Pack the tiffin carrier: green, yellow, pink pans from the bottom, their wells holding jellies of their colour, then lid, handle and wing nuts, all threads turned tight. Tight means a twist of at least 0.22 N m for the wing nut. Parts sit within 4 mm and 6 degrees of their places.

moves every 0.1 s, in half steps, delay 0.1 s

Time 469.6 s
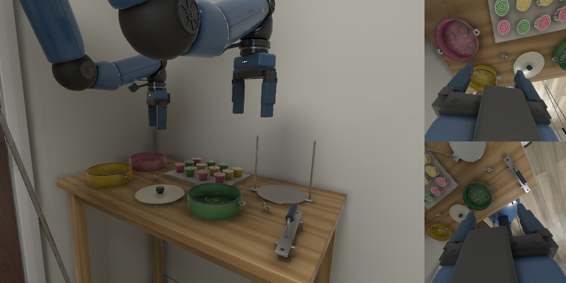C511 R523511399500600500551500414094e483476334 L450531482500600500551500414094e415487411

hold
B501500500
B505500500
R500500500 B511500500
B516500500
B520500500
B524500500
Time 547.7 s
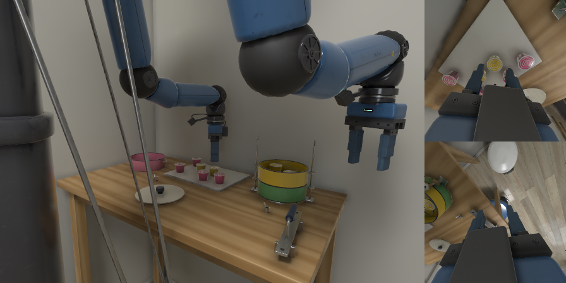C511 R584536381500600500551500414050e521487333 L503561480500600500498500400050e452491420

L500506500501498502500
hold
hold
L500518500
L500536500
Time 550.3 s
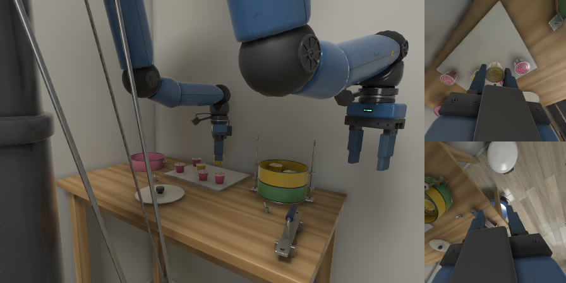C511 R584536381500600500551500414050e521487333 L508557479500600500506500400040e454491421

L593454479500490500500
L600466476499488498500
L601474468499488498500
L596478459500490500500
L591482449500490500500
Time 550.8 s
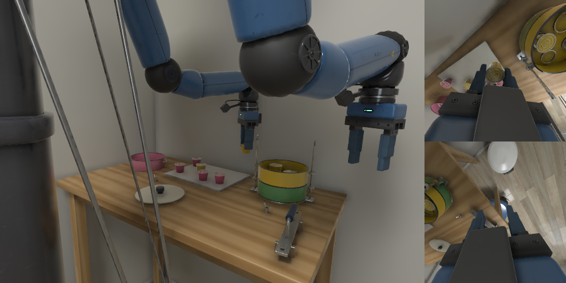C511 R584536381500600500551500414050e521487333 L534546472500600501516501401040e467487426

L588488439499490498500
L583494430499490498500
L576498425500490500500
L572508425500490500500
L569520429499490498500
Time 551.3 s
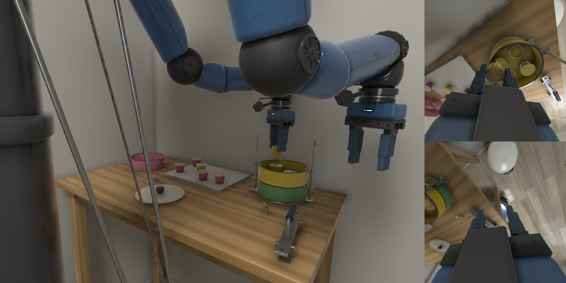C511 R584536381500600500551500414050e521487333 L557544454499600501526501403040e482482425

L550532445499492498500
L526542471499494498500
L507538492
hold
hold
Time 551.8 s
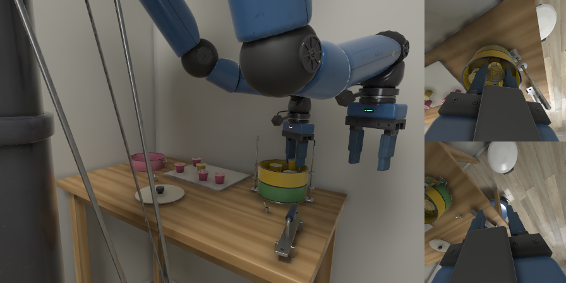C511 R584536381500600500551500414050e521487333 L566553444500600500531500405040e491477422

hold
hold
L500500500
hold
L500508500
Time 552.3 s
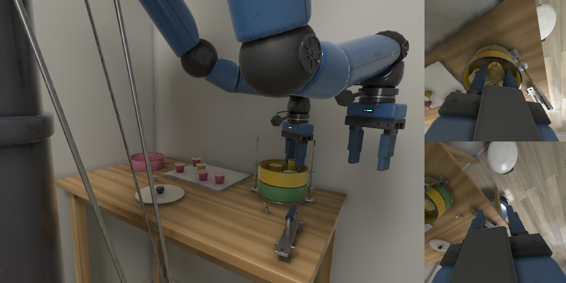C511 R584536381500600500551500414050e521487333 L566553444500600500531500405040e491477422

L500522500
L500528500
L500524500
L499516498
hold
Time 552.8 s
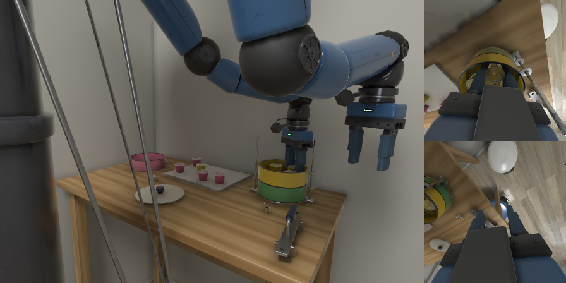C511 R584536381500600500551500414050e521487333 L566559444500600500531500405040e493475423

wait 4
L500502500
hold
hold
L498502501501500502511
hold
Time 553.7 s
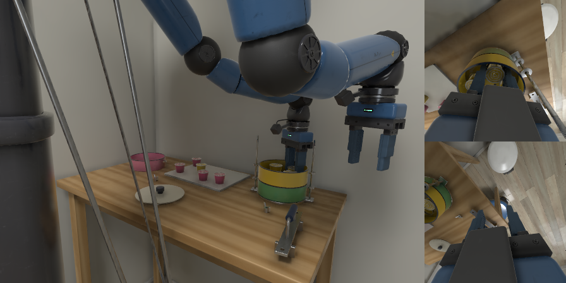C511 R584536381500600500551500414050e521487333 L566559444500600500531500405040e493475423

hold
hold
L501494502
L501470502
L494446505
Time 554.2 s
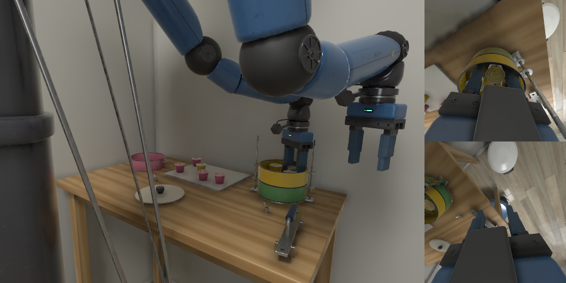C511 R584536381500600500551500414050e521487333 L566559444500600501531501405051e494475423

L473438525
L449446549
L431466567498502501500
L423484578
L421494579
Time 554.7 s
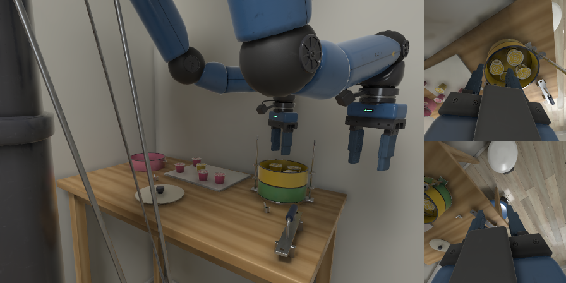C511 R584536380500600500551500414050e521487333 L555546456500600500530500405051e483481424

L420498577500502500500
L415502571
L412504565
L408504557
L401504549
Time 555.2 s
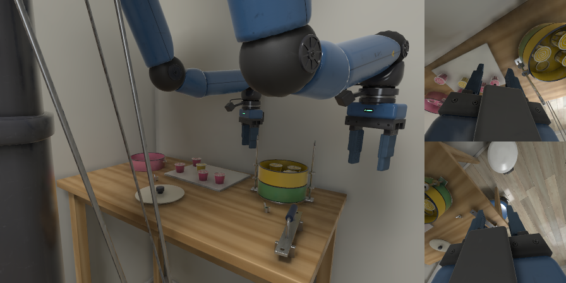C511 R584536381500600500551500414050e521487333 L532546476500600500529500404051e469486428

L398508541501502502500
L397510535
L397516531
L400526529
L413546527500502500500
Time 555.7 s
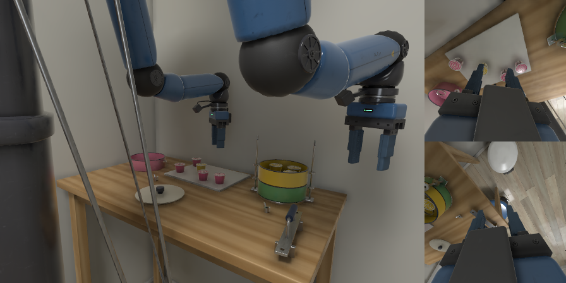C511 R584536381500600500551500414050e521487333 L503549486500600500528500404051e455490424

L429564523
L457566513
L485556506
L496532502
hold
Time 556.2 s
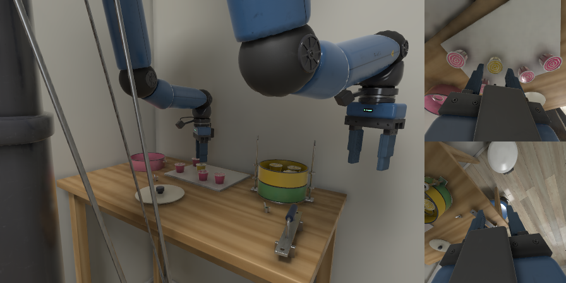C511 R584536381500600500551500414050e521487333 L490564490500600499527499404051e451491423

hold
hold
hold
hold
L500520500
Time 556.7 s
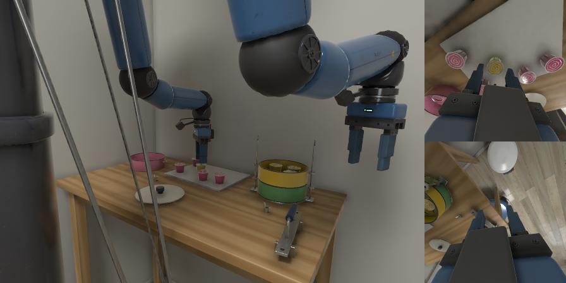C511 R584536381500600500551500414050e521487333 L490564490500600500527500404051e451491423

L500536500
L500532500
L500522500
hold
L499502498
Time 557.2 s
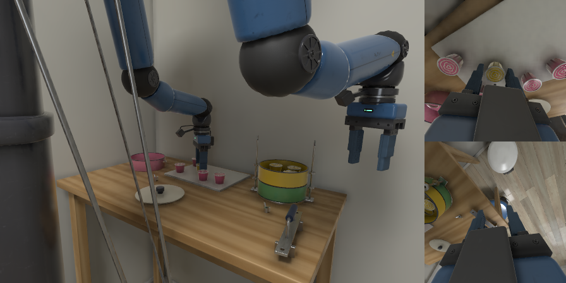C511 R584536381500600500551500414050e521487333 L490572491500600500527500404051e452490424

hold
hold
L500500500500500500497
L500500500500500500496
hold
L500498500500500500497
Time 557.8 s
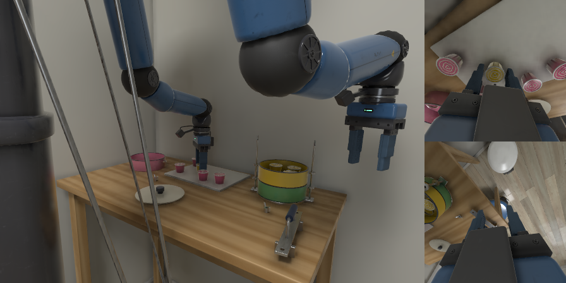C511 R584536381500600500551500414050e521487333 L490572490500600500527500404047e452490424

hold
L500500500500500500497
hold
L500500500500500500497
hold
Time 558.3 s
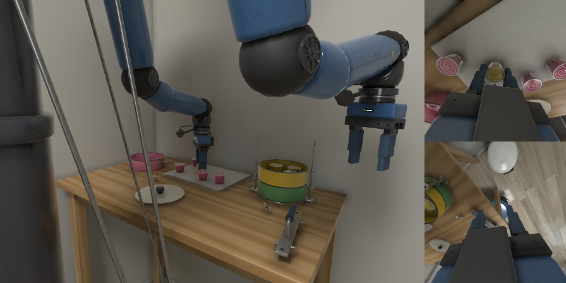C511 R584536381500600500551500414050e521487333 L490571490500600500527500404041e452490424

hold
L500496500
L499478498
L500454496
L511434481
L521424462
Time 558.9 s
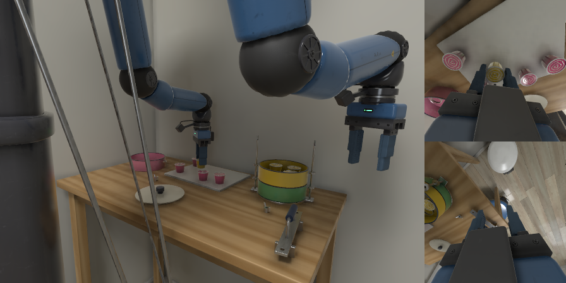C511 R584536381500600500551500414050e521487333 L491565490500600500528500404040e451491423

L531430441
L538444426
L545460416500498500500
L547470413
L546474411
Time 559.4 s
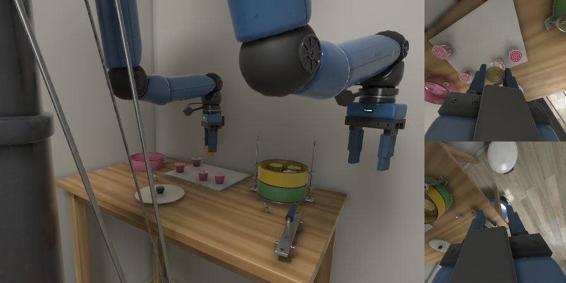C511 R584536381500600500551500414050e521487333 L500549471500600501528501404040e447492413

L546476411
L548478410
L549478412497498499500
L553478414
L560478420
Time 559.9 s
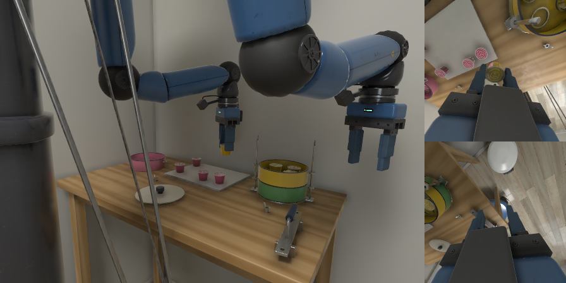C511 R584536381500600500551500414050e521487333 L513542447500600500529500404040e443492409

L575482436500500500500
L591486458500498500500
L600496485
L598510506
L581538512
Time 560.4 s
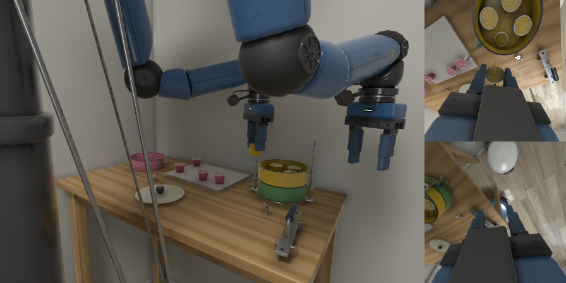C511 R584536381500600500551500414050e521487333 L536539436500600501530501405040e458491413

L559562510
L530564507
L508552503
L497530499
hold
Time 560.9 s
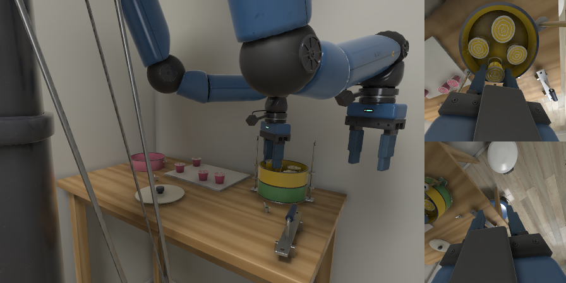C511 R584536381500600500551500414050e521487333 L547554438499600500530500405040e470487416

hold
hold
L500500500500498500500
hold
hold
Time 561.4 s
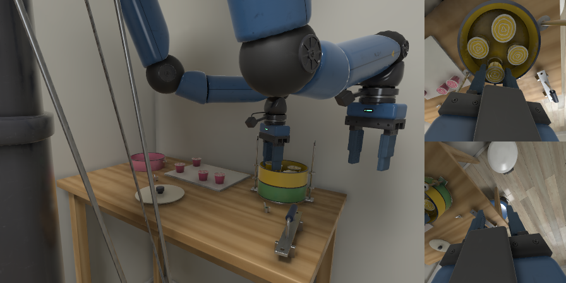C511 R584536381500600500551500414050e521487333 L547554438500600500531500405040e470487416

L498512501
L498526501
L500526500
L500518500
L500510500
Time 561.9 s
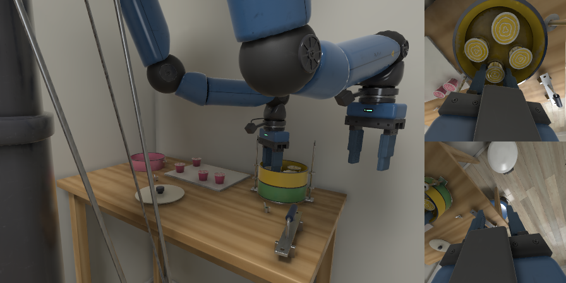C511 R584536381500600500551500414050e521487333 L547559438500600500531500405040e471487416

hold
hold
L500500500500500500510
hold
hold
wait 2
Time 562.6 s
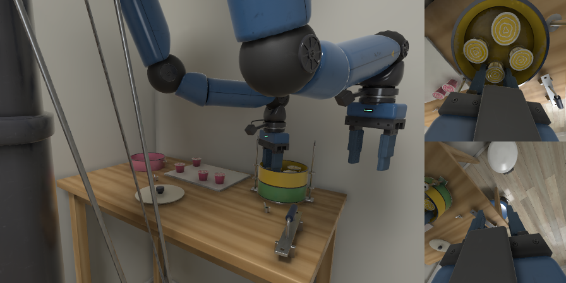C511 R584536381500600500551500414050e521487333 L547560438500600500531500405044e471487416

hold
L500484500
L500458500500502500500
L499430498500506500500
L497408499500510500500
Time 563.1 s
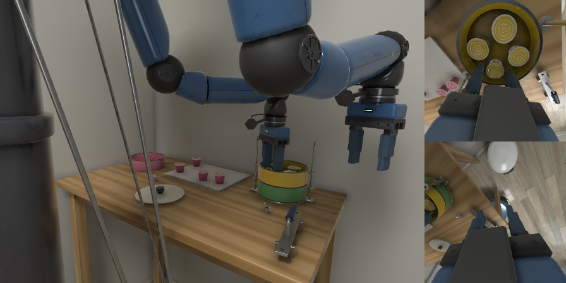C511 R584536381500600500551500414050e521487333 L547553438500600500530500405050e470487416

L495396503498512501500
L488396506498512501500
L466410517500514500500
L437436530501514502500
L416466541501514502500
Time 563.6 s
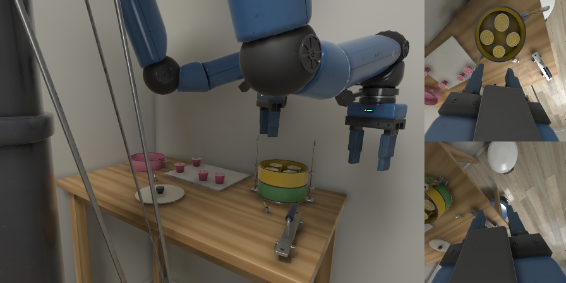C511 R584536381500600500551500414050e521487333 L541528440501600500518500402050e468488416

L405494547500514500500
L402512546500512500500
L403518548501512502500
L405520547501514502500
L405522547501514502500
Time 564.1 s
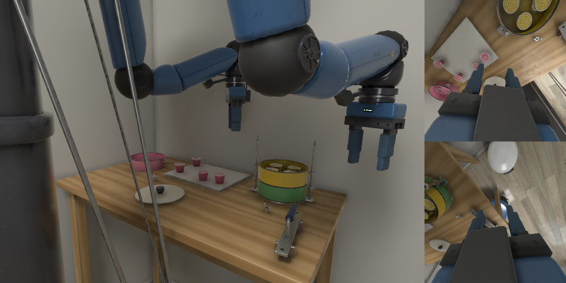C511 R584536381500600500551500414050e521487333 L516528453501600500506500400050e451491414

L405522547501514502500
L405522547501514502500
L403522548500514500500
L403522548500512500500
L403522548501512502500
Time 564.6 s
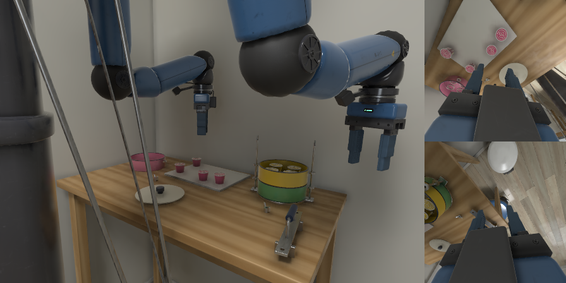C511 R584536381500600500551500414050e521487333 L489534466501600499493499400050e440492406

L405522547501514502500
L405522547503514501500
L403522548503514501500
L403522548501514502500
L403522548501514502500
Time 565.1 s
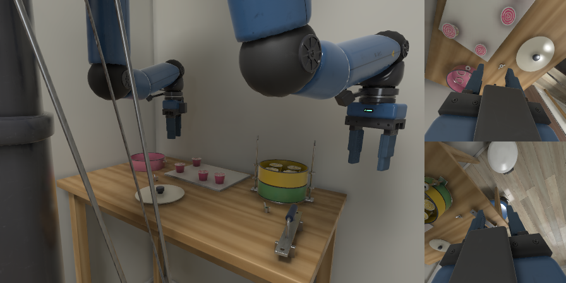C511 R584536381500600500551500414050e521487333 L463540478501600500480500402050e440492402

L404522549501512502500
L403522548501512502500
L406526549501514502500
L408534548501514502500
L414550542501514502500
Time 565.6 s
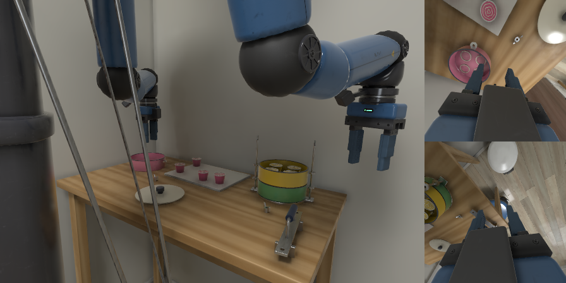C511 R584536381500600500551500414050e521487333 L438546491501600499468500405050e442492410

L428568535501514502500
L450572526501512502500
L475562513501508502500
L491544505
hold
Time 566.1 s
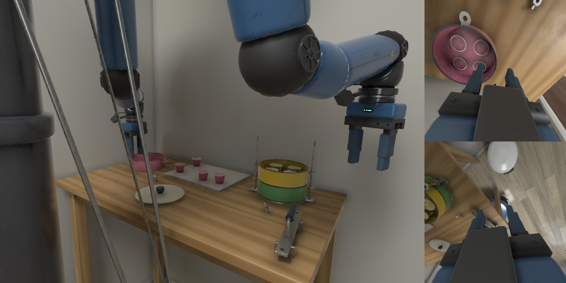C511 R584536381500600500551500414050e521487333 L424563498501600499458499409050e440491421

L500502500
hold
hold
L500526500500500500497
L500548500
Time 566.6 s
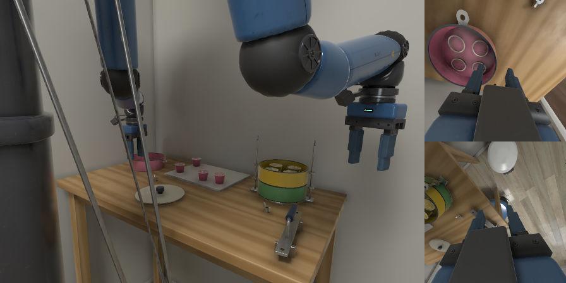C511 R584536381500600500551500414050e521487333 L424565498500600500458500409050e440491421

L501542502
L501526502503500501497
L500514500
L501504497500500500497
hold
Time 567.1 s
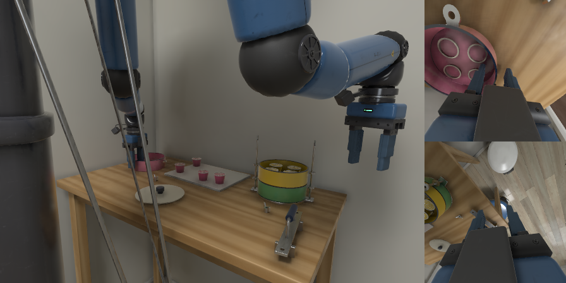C511 R584536381500600500551500414050e521487333 L424573498500600500458500409041e439491423

L500498500500500500497
hold
L500500500500500500497
hold
L499500498500500500497
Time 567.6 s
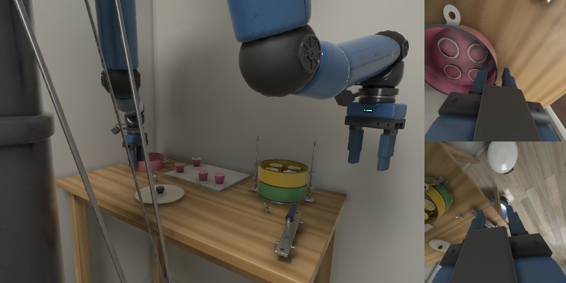C511 R584536381500600500551500414050e521487333 L424573498500600500458500409035e439491423

hold
L500500500500500500497
hold
L500498500500500500471
hold
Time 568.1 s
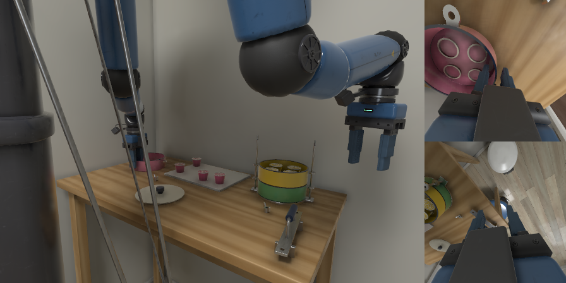C511 R584536381500600500551500414050e521487333 L424573498500600500458500409023e439491423

hold
hold
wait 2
L500496500
L500474500
L506446499
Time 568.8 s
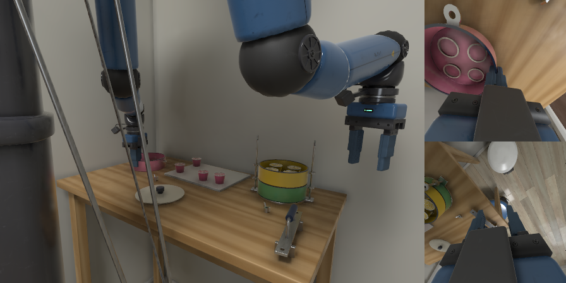C511 R584536381500600500551500414050e521487333 L424573498500600500458500409004e439491423

L526424489
L547414478
L569424469
L585440463499502498500
L592454460
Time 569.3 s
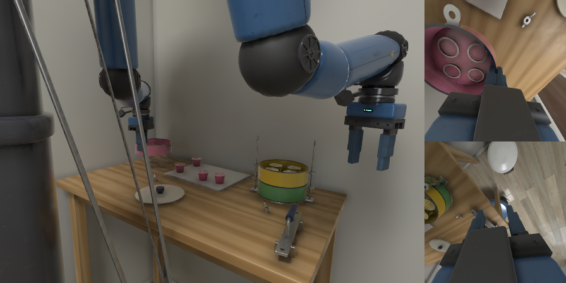C511 R584536381500600500551500414050e521487333 L434554494499600500458500409004e442492414

L595462458
L597466457
L597468457
L597468457
L597466457
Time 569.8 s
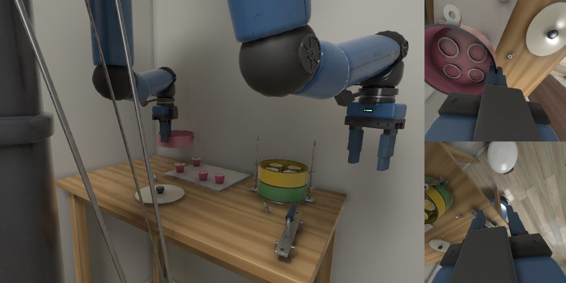C511 R584536381500600500551500414050e521487333 L459544482499600500457499410004e441492405

L597466457501502497500
L600466458
L600466458
L600466458
L600466458501500497500
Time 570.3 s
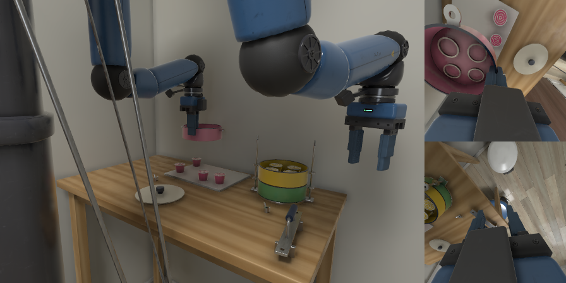C511 R584536381500600500551500414050e521487333 L486535470499600500456500410004e441492406

L600466458503502496500
L600466458
L600466458502500495500
L601468457503500492500
L601472455503500492500
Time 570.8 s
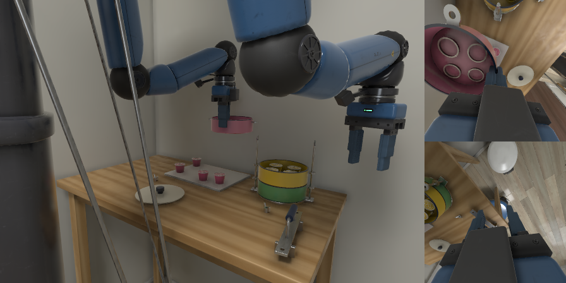C511 R584536381500600500551500414050e521487333 L513526458501600501456502410004e450492414

L600476451
L599482447
L597490443498502501500
L591494437496502502500
L573496428499500503500
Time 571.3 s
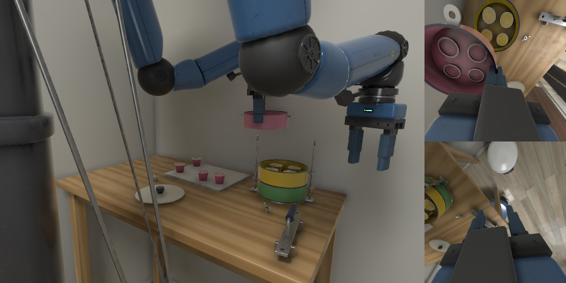C511 R584536381500600500551500414050e521487333 L539521444503600502455503411004e467488417

L550502422499500503500
L515524429
L488546446500502500500
L483556471
L491550491500500500500
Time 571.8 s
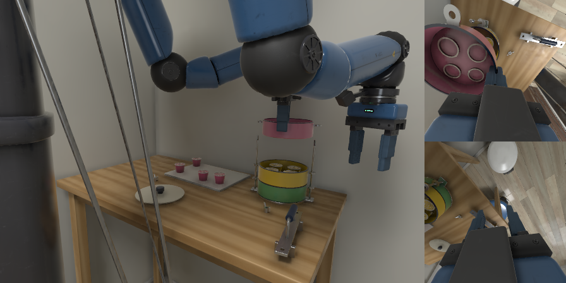C511 R584536380500600500551500414050e521487333 L549526426500600500455500411004e472487413

L496530500
hold
hold
hold
hold
